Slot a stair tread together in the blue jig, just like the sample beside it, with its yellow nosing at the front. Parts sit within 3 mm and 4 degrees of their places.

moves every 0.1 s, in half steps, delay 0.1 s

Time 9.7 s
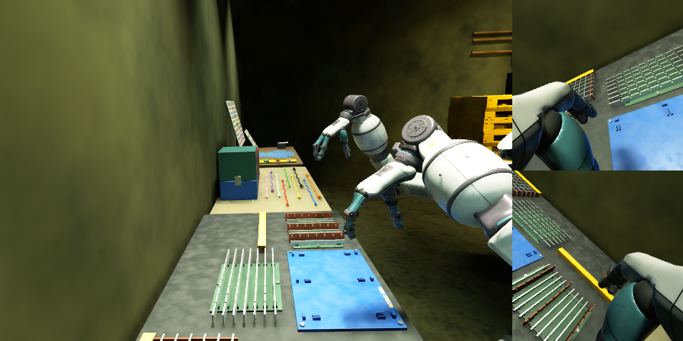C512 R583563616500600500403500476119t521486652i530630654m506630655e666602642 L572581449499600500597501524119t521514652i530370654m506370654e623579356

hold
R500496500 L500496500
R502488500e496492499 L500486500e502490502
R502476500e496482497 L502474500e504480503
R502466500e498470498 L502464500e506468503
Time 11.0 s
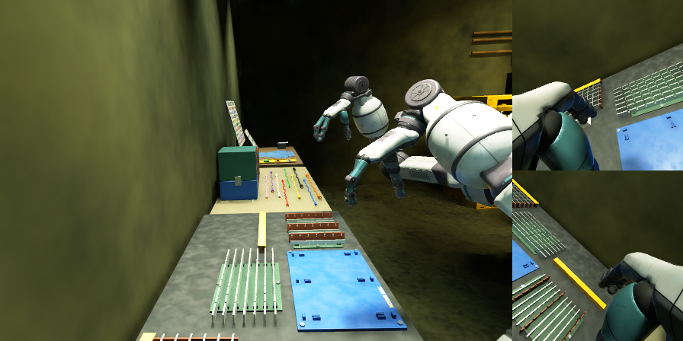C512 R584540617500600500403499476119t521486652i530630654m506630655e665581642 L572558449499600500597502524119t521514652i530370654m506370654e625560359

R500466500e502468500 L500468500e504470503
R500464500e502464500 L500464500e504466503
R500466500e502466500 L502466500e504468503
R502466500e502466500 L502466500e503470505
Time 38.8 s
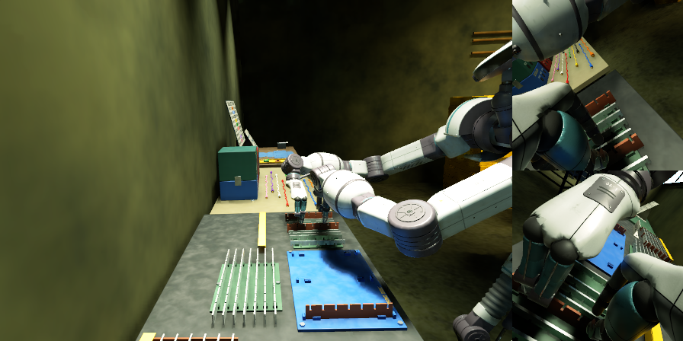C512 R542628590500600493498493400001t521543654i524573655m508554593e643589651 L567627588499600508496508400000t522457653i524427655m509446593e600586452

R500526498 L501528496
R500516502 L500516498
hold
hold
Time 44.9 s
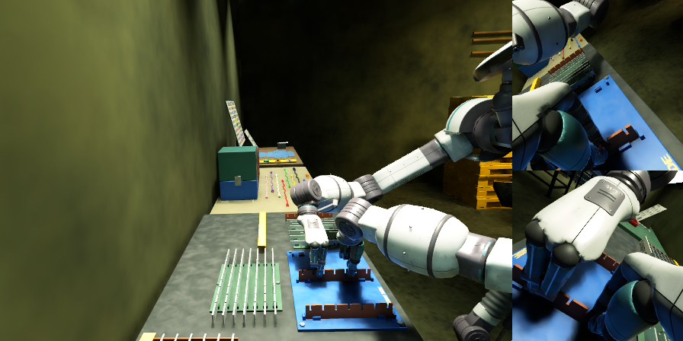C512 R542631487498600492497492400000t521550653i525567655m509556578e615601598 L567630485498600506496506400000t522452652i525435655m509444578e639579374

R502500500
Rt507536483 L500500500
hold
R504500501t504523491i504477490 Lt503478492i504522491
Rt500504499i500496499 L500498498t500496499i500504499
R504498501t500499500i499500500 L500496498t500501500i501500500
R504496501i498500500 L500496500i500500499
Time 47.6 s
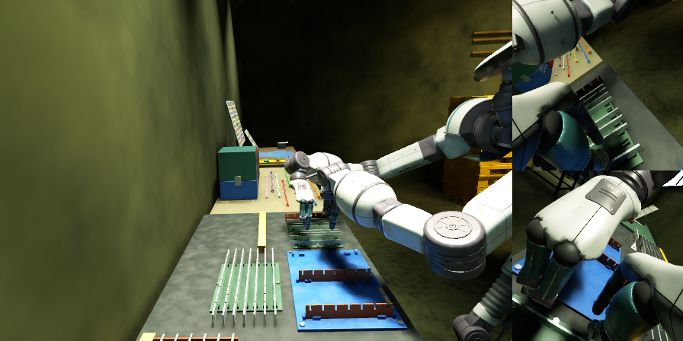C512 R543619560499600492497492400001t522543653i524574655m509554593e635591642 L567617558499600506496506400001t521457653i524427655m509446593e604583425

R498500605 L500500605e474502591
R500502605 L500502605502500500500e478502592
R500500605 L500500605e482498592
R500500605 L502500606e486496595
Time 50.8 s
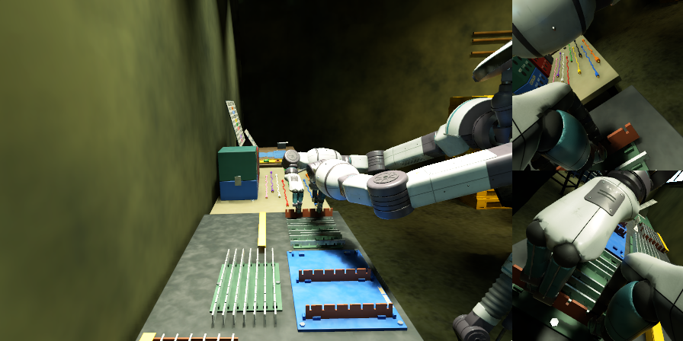C512 R543623622499600493497493400000t522549652i525566654m509554588e649582660 L567621620499600508497508400000t521450653i525432655m509446586e594569481

R501474409m500500496e485502490 L499474411e485486411
R498492391m500500496e483516481 L498492393i507535481m500500496e492500394
R498498391e479518477 L497498388e498504393
R500500391m500500496 L498502391m500500496e504504393
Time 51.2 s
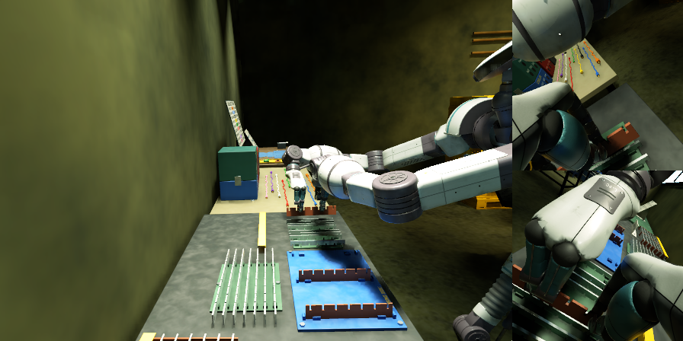C512 R543619601500600494497494400000t522549652i525566654m509555583e646584656 L567618599498600508497508400000t522450653i525432655m509446582e592568459

R502498393 L500500393e509502396
R502500393 L500500391e513502399
R502498393m500501498 L499500389m500498499e517500399
R502500391 L499502389e523500402
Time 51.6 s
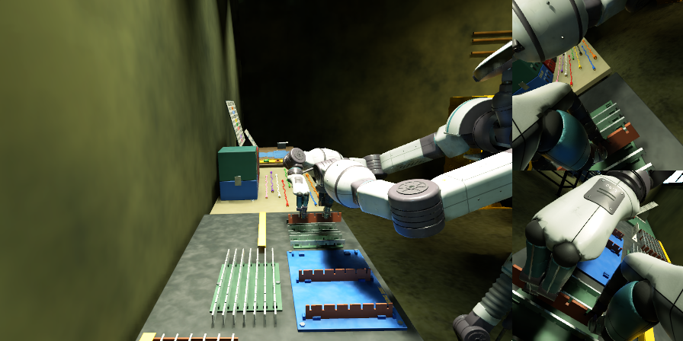C512 R543619578499600494497494400000t522549652i525566654m509555580e640588649 L568618576498600508497508400000t522450653i525432655m509446579e595568437

R500500391 L498500391e527498403
R500500391 L498500391e530498405
R502500393 L500502391e534498408
R500496393 L498500391e540494409
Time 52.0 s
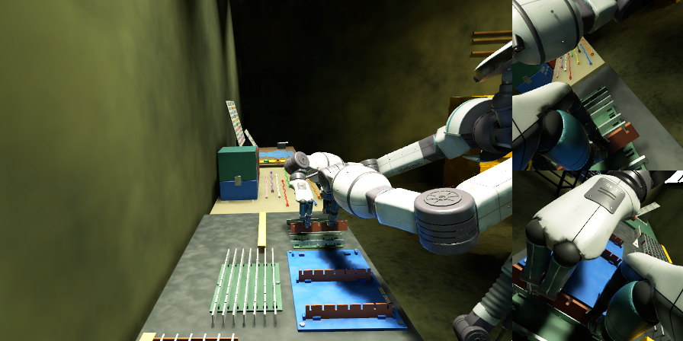C512 R543620554500600494497494400000t522549652i525566654m509556579e633591640 L568618552498600508497508400000t522450653i525432655m509444579e602568415

R502502395 L500502393e541494413
R502516407 L500516405498500500500e541502427
R501530425 L499532425e537510445
R500532458 L498534457e523510471
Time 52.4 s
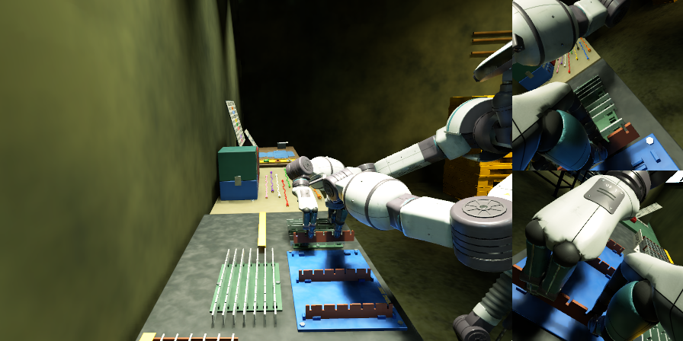C512 R543623533499600494497494400000t522549652i525566654m509556579e626595629 L568621532498600508497508400000t522450653i525433655m509444579e611568399

R500528486 L498530484
R500516502 L498518498
hold
R502500500
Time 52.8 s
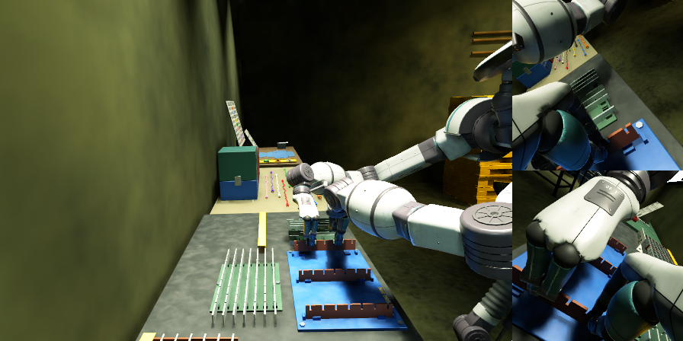C512 R543627532499600494497494400000t522549652i525566654m509556579e627597628 L568625530499600508497508400000t522450653i525432655m509444579e612570398

hold
hold
R500502502502500502500 L498502502502502502500
R500504502504500503500 L498506502503502505500
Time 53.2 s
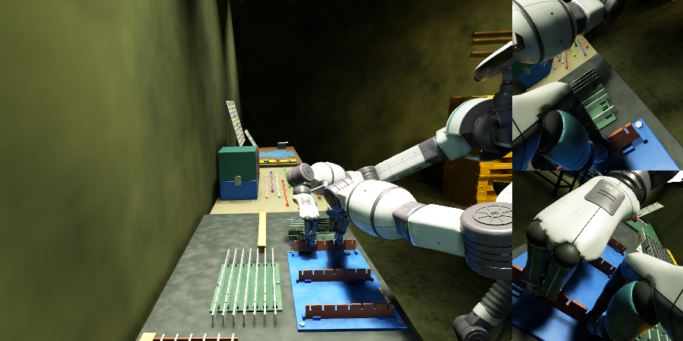C512 R543627532498600494497494400000t522549652i525566654m509556579e627597628 L568626530498600508497508400000t522450653i525432655m509444579e613570398

R502506500503500505500 L500510500503502505500
R502504498 L502510498501500504500
R504504501502500502500 L504508499
R506502501 L504504501
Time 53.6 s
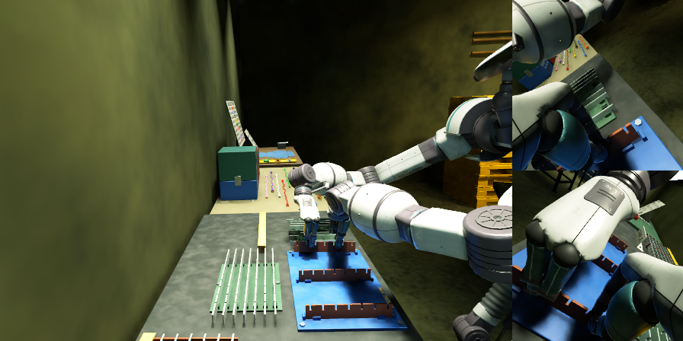C512 R543628532496600496497496400000t522549652i525566654m509556579e628597628 L568628530495599509497509400000t522450653i525432655m509444579e614571397

R504504501 L504504501
R502508500498498498500 L502506500500502498500
R502510500499498496500 L500508500501502496500
R500510500501500496500 L498508500
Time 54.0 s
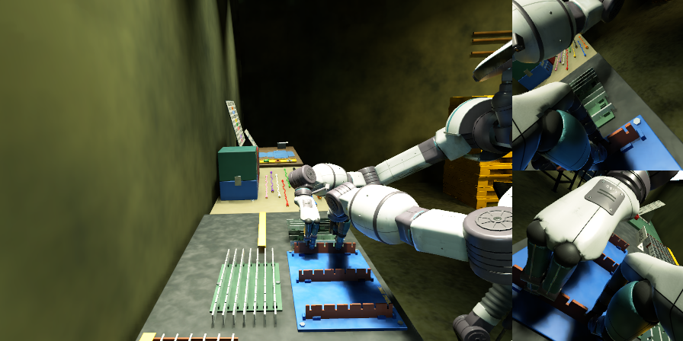C512 R543630532497600495497495400000t521549652i525566654m509556579e628598628 L568629530497599510496510401000t522450653i525432655m509444579e614572397

R500512500501500496500 L498506500498500498500
R500508500 L498504500498500498500
R500504500
L500502500
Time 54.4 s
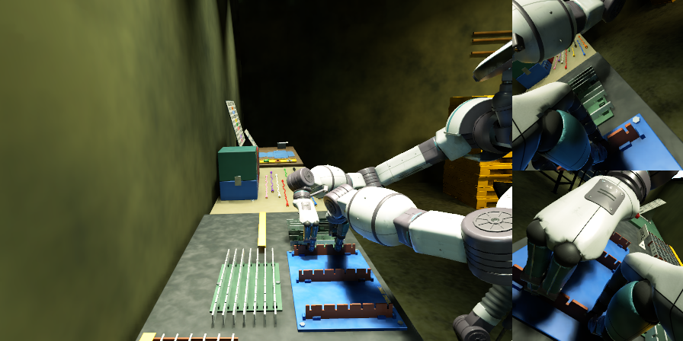C512 R543631532499600495497495400000t521549652i525566654m509556579e628598627 L568630530498600509496509400000t522450653i525433655m509444579e614573398

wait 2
Rt503522491i504478490 L500500500t503477490i504524489
R500498500t501505498i501495498 L500498500t501494498i501506498
R500496500t500499500i499500500 L500496500t500501500i499500500
R502494500i499500500 Li499499500
R502494500t500499500i500500499 L500494500t500500499
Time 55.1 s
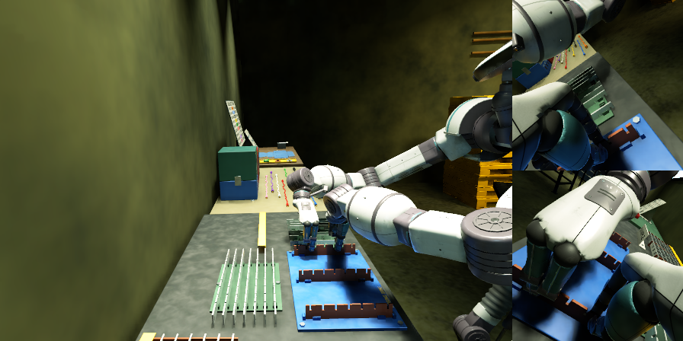C512 R543631532499600495497495400000t522547652i525568655m509556579e627598627 L568630530498600509496509400000t522452653i525431655m509444579e613573398

R500492500i500500499 L500492500t500500499i500499499
R500482500t500498499i500502499 L500482500t500503499i500497499
R498468500 L498468498t500503500
R494450499500508500500 L490448486502492500500i500497500e500470484
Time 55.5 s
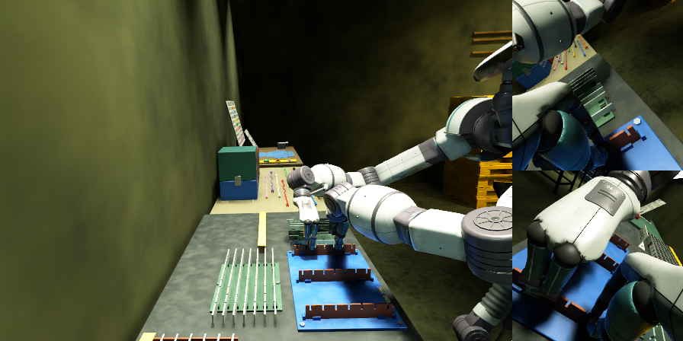C512 R543628532499600495497495400000t521545652i525569654m509556579e627596627 L567627530498600509496509400000t522454652i525429654m509444579e613571398

R490442499500516500500t500499501i499502501m500500502 L480442471502482500500t500502501i500499501m500499504e506464471
R482460497500526500500t500499501i499503501m500499509 L465458450500474500500t500502501m500502508e518470460
R476486496498532500500t500499501m500499506 L457488437500468498500i499500501m500504508e529484456
R474498496498536502500t500499501m500499509 L452498432502464500500i499500500m500501507e533488452
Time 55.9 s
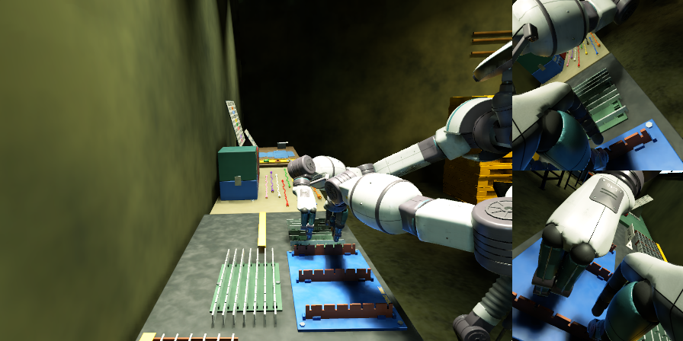C512 R540619531498600496482495402000t521544652i524572655m509555584e626594628 L562617522497600509511510401000t522457653i525427655m509445584e617565390

R474500496498536502500m500500507 L452502432502464500500m500500506e533490456
R474500496498536502500 L453500434500464502500m500500503
R474498498499536504500 L451498434500464502500m500500503
R474502498500536502500m500500501 L454502432500464502500
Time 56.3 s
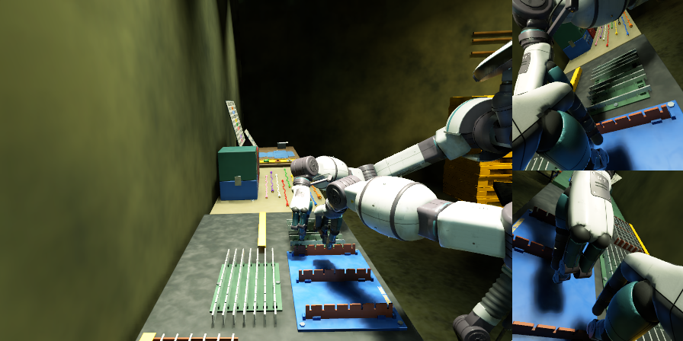C512 R534618531496600495457494410000t521543653i524573655m509554592e627595629 L551617507494599509537511408000t521457653i524427655m509446591e623563381

R474502496498536502500m500500501 L454502432500462502500m500499502
R475500494497538504500 L453502434500462500500
R474502496499538504500 L453502434500464500500e520492477
R474500496500536502500 L453500434500464502500e519492479
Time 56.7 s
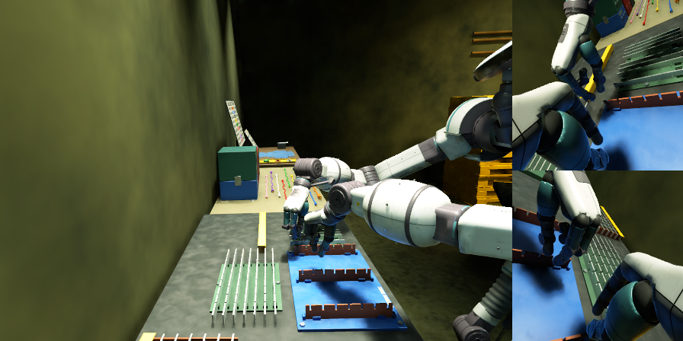C512 R528618530494600495433492426000t521543653i524573655m509554593e627598627 L541617493493599508562511422001t521457653i524427655m509446593e629562376

R474500496500536502500 L451500434500464502500e519496483
R474498496499536504500 L451500434500464502500e516498486
R474502496500536502500 L453502434500464502500
R474504496500536502500 L453502434500464502500
